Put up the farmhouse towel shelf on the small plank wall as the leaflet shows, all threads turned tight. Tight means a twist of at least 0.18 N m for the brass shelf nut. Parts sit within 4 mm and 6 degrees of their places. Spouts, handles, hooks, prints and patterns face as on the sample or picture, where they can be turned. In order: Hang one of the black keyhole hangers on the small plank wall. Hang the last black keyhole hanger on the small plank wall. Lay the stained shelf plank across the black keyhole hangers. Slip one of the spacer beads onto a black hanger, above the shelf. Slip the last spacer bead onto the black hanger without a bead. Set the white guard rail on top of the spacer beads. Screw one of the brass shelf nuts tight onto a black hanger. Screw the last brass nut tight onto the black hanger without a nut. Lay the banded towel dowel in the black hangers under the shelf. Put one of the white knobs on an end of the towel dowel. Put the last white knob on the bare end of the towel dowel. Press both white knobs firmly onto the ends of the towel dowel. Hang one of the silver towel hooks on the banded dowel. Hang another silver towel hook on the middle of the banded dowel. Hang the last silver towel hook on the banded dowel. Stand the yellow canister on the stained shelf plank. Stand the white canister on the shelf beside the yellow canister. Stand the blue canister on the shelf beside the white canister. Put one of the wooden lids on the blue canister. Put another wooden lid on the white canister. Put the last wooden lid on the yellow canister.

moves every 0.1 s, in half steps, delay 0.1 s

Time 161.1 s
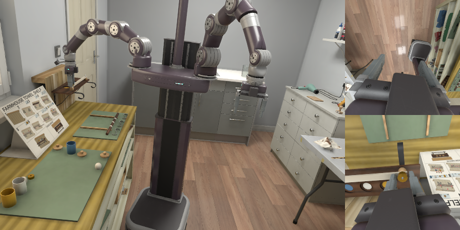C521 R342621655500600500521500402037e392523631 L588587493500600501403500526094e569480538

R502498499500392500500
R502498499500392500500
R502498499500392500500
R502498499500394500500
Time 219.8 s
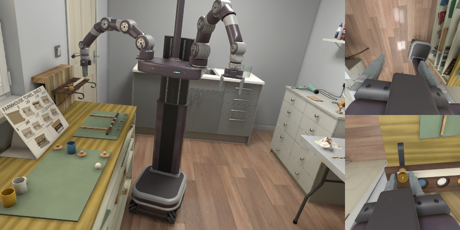C521 R342622728500600500522500402036e392521707 L587587573500600501403500526094e567481618

R504498499500394500500
R504498499498394501500
R502498499498392501500
R502498499501392502500
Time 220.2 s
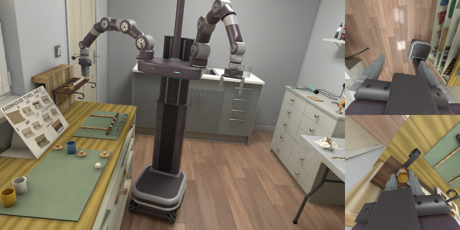C521 R342622728500600499586500449036e392521707 L587587573500600501403500526094e567481618

R502498499501392502500
R502498499500392500500
R501498502500392500500
R500498500500392500500
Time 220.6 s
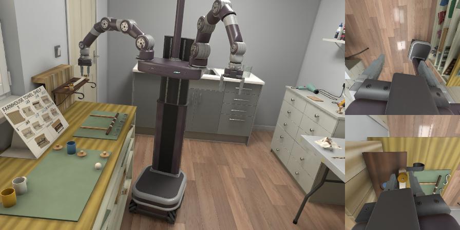C521 R342622728500600500596500528036e392521707 L587587573500600501403500526094e567481618

R502498499500392500500
R502498499500392500500
R502498499500392500500
R502498499500392500500
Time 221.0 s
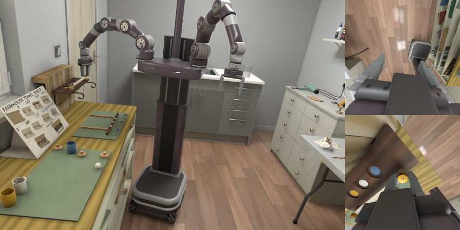C521 R342622728500600500544500590036e392521707 L587587573500600501403500526094e567481618

R504498499500392500500
R502498499500392500500
R502496499500392500500
R502496499500392500500
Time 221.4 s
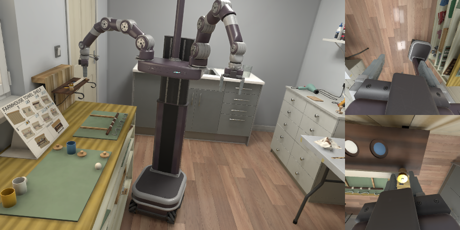C521 R342622728500600500465500594036e392521707 L587587573500600501403500526094e567481618

R502498499500392500500
R502498499500392500500
R502498499498392501500
R502498499498392501500
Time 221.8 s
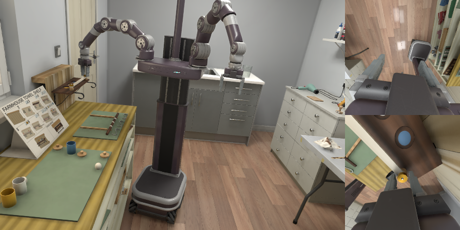C521 R342622728500600500407500538036e392521707 L587587573500600501403500526094e567481618

R503498501501392502500
R503498501501392502500
R502498499500392500500
R502498499500396500500
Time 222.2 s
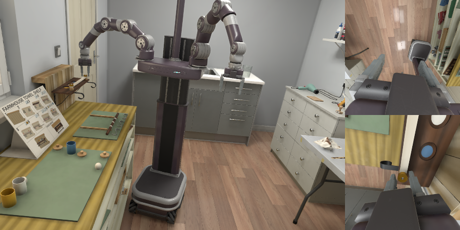C521 R342622728500600500409500458036e392521708 L587587573500600501403500526094e567481618

R502498499500420500500
R502498499500448500500
R502498499501474502500
hold
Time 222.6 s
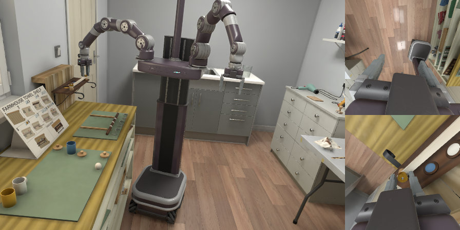C521 R342622728500600500443500418036e392521707 L587587573500600501403500526094e567481618

R502498499
hold
R500498500500500500483
hold
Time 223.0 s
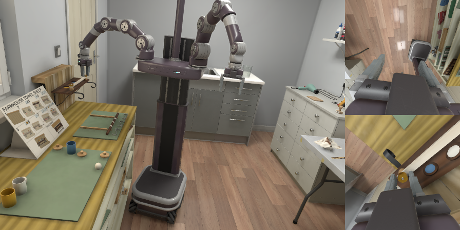C521 R342622728500600500444500417035e392521707 L587587573500600501403500526094e567481618

hold
hold
R502498499500506500500
R502498499500540500500
R502498499500580500500
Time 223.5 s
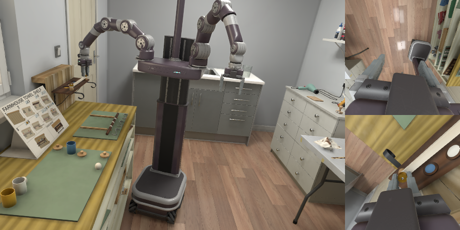C521 R342622728500600500443500418026e392521707 L587587573500600501403500526094e567481618

R502498499500598500500
R502498499500602500500
R502498499500604500500
R502498499499604498500
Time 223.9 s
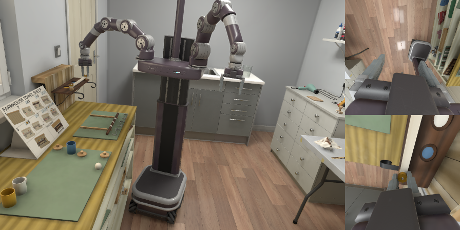C521 R342622728499600500404499472026e392521708 L587587573500600501403500526094e567481618

R500498500499604498500
R500498500501604497500
R499498498501602497500
R500498500500492500500
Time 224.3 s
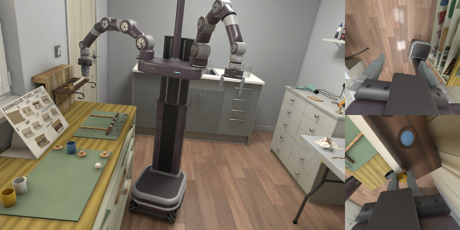C521 R342622728500600500412500548026e392521708 L587587573500600501403500526094e567481619

hold
hold
hold
hold
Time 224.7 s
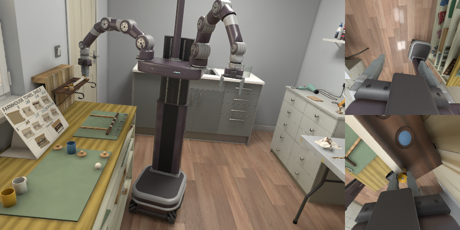C521 R342622728500600500411500546026e392521707 L587587573500600501403500526094e567481618

R503498501500496500490
hold
R503498501500498500500
R501498502500510500500
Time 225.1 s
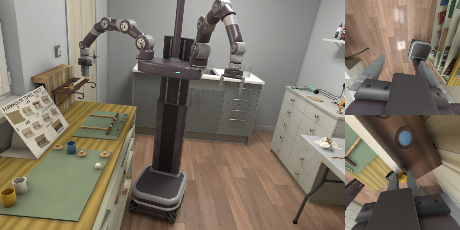C521 R342622728500600500411500546025e392521708 L587587573500600501403500526094e567481618

R501498502500524500500
R500498500500524500500
R500498500500514500500
hold
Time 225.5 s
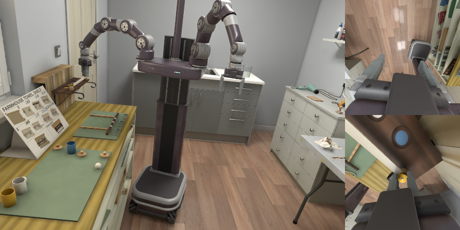C521 R342622728500600500416500555026e392521708 L587587573500600501403500526094e567481618

hold
R500498500500504500513
hold
hold
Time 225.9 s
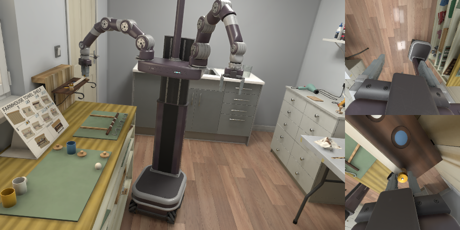C521 R342622728499600500417500555039e392521708 L587587573500600501403500526094e567481618

hold
R504498499500502500500
hold
R502494499500500500500
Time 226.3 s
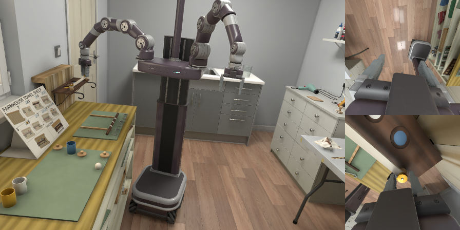C521 R342622728500600500418500557039e392521708 L587587573500600501403500526094e567481618

R502482499500498500500
R506470500500500500500
R517466501500514500500
R532470500500534500500
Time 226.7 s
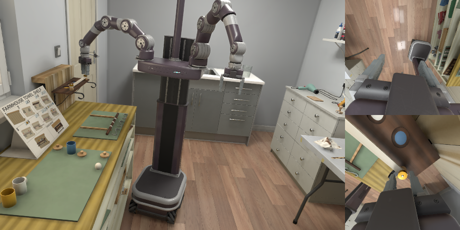C521 R343618728499600500418500558039e393518707 L587587573500600501403500526094e567481619

R542482499500550500500
R548496499500558500500
R550504498499562498500
R550506498499562498500
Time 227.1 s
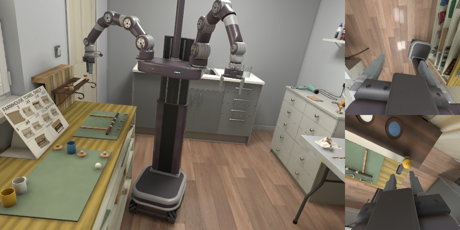C521 R352615728499600500446499584039e397511707 L587587573500600501403500526094e567481619

R548508499500562500500
R548512499500562500500
R547514497500562500500
R546516498500562500500
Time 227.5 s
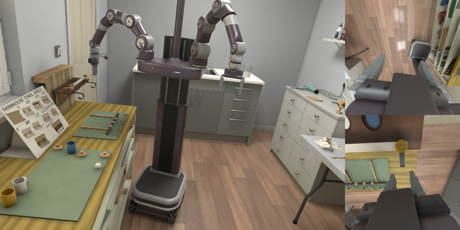C521 R362618728499600500491500600039e401507708 L587587573500600501403500526094e567481619

R546520498499564498500
R546522498499562498500
R544522498500562500500
R544520498500562500500
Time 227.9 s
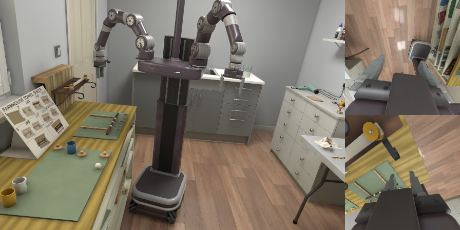C521 R372623728500600500539500592039e404507710 L587587573500600501403500526094e567481619

R543520496500562500500
R546520498500564500500
R546520498500564500500
R541520497500560500500
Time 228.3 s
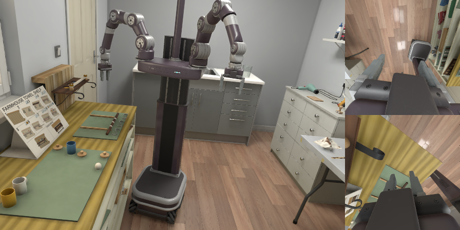C521 R381627727499600500577500564039e406507712 L587587573500600501403500526094e567481619

R537518498500552500500
R529514499500542500500
R520508498500530500500
R512504498500516500500
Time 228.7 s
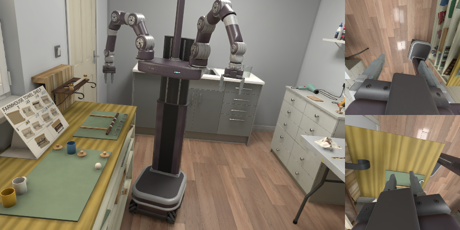C521 R389631727499600500595501531039e408509714 L587587573500600501403500526094e567481618

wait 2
R500498500500500500500
hold
B501501500
B506503498
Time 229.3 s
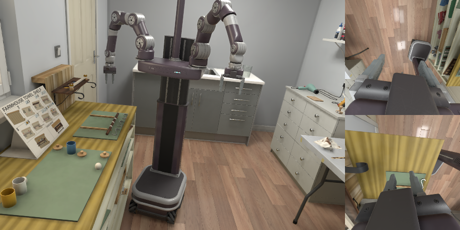C521 R389632727499600500596501527039e409509714 L587587573500600501403500526094e567481618

B514507494
B523511491
R503496491502500499500 B530516488
R503496491 B537519485
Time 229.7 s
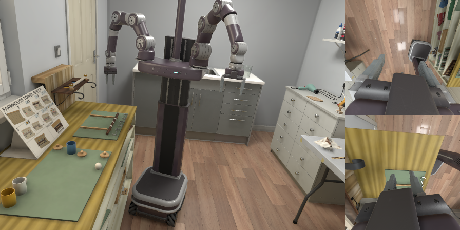C521 R392632722499600500597501525039e410509710 L587587565500600500404500528094e567481611

B544522483
B550525481
B554527479
B558528477
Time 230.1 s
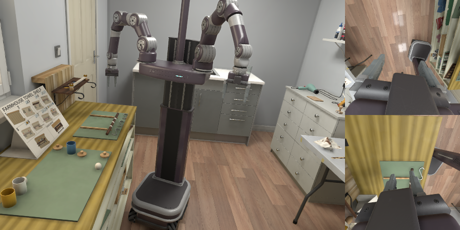C521 R399632706500600500598500519039e416509694 L585587538500600501406500533094e568481588

B560529476
B561530476
B561531476
B560530476
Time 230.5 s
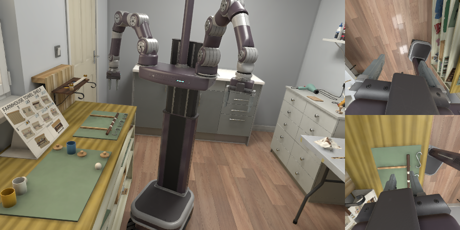C521 R406632685500600500599500512039e423509672 L579587503500600501408500540094e566481555

B558528477
B554527479
B550525480
B544522482
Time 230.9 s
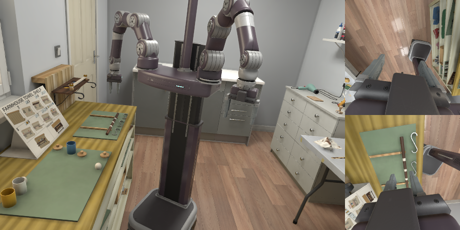C521 R412632664500600501600500505039e428509650 L572587471500600501411500546094e563481523

B538519485
B531516488
B523512491
B515508494
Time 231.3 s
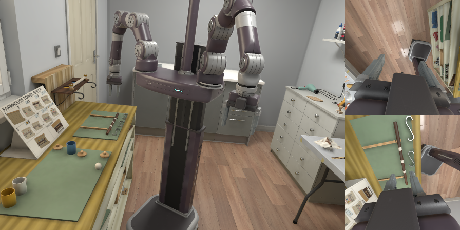C521 R415631651500600501600500501039e430509635 L567587451500600501413500550094e559481502

B507503497
hold
hold
hold
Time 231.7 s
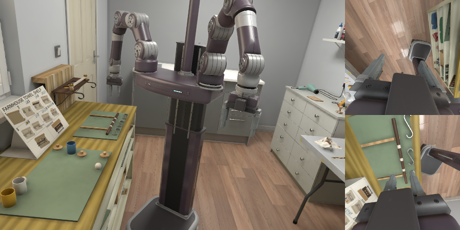C521 R415632649500600500600500500039e430509632 L565587448500600501414500551094e558481497

hold
hold
hold
hold
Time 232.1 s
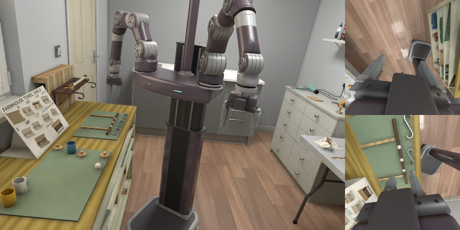C521 R415632649500600500600500500039e430509632 L565587448500600501414500551094e558481497

hold
hold
R500504500 L500504500
R501514497e500516500 L501516497e500516500
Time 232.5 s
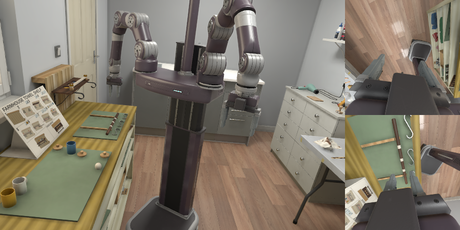C521 R415632649500600500600500500039e430509632 L565587448500600501414500551094e558481497

R501528497e502530499 L501530497e501530502
R500538500e500540500 L500540500e500540500
R500546500e497548503 L500548500e501544496
R500548500e499548503 L500548500e501544496
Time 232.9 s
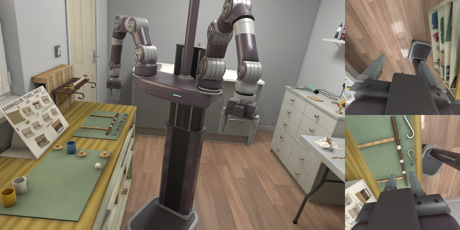C521 R415639649500600500600500500039e430515632 L565595448500600501414500551094e558487497

R500544500e498546501 L502544499e501542497
R500538500e500538500 L502538499e501540502
R502536499e502538499 L502538499e499540503
R502540499e500542500 L499542498e500542500
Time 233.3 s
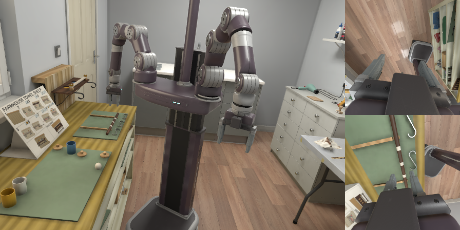C521 R415649649500600500600500500039e430525632 L565604448500600501414500551094e558496496

R500542500e500542500 L499542498e499542498
R499540498e500540500 L502540499e500540500
R499536498e500538500 L502538499e501540502
R502536499e500538500 L500538500e500540500
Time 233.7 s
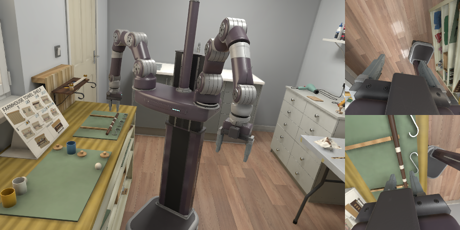C521 R415658649500600500600500500039e430534632 L565614448500600501414500551094e558505496

R502538499e502538499 L500538500e500538500
R500536500e502538499 L501538497e500538500
R500534500e500536500 L501536497e501540502
R500530500e501532497 L500530500e500536506
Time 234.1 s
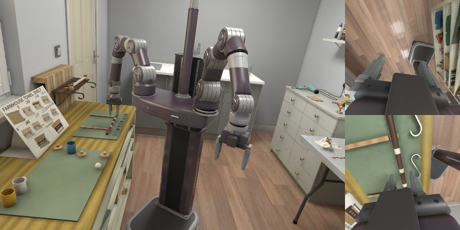C521 R415667649500600500600500500039e430543632 L565622448500600501414500551094e558514496

R500518500e503522495 L500518500e498526507
hold
L502502499
R501500497
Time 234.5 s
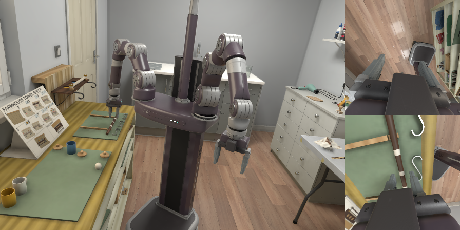C521 R415670649500600500600500500039e430547631 L565625448500600501414500551094e558520498

hold
hold
R497518492500500500490
R494536487
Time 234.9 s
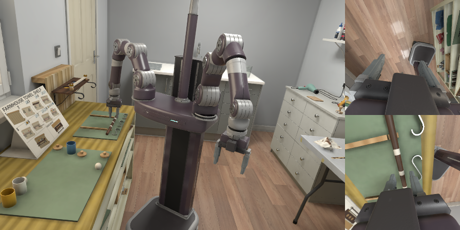C521 R415670649500600500600500500039e430547631 L565626448500600501414500551094e558519497

R494542489
R497538497
R500528500
R502518499
